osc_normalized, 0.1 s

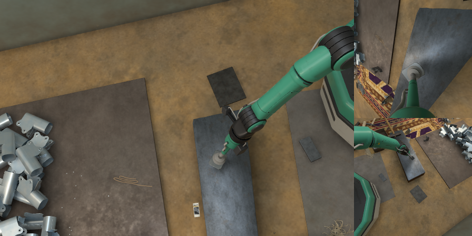R 702 137 132, 45 10 -89, -83 -32 -46, 0. Camera 714 606 1598, 6 -41 -91, -98 16 -14

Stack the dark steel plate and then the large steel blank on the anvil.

[-0.051, -0.067, -0.037, -0.025, 0.107, -0.027, 1.00]
